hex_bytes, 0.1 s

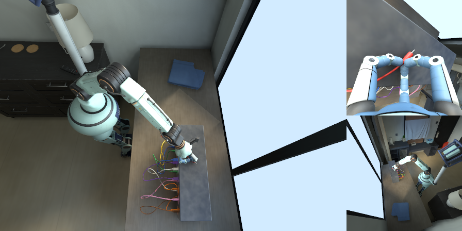R 147 959 200, 47 82 -33, -16 -29 -94, 5, tips 0 -12 132, 8 4 129, -9 6 132. Base. Camera 1208, 4 89 45, 100 -5 0

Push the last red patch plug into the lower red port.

8158137D4800800800FFF8008127FA7F17FB7FB8127F87F2800800800
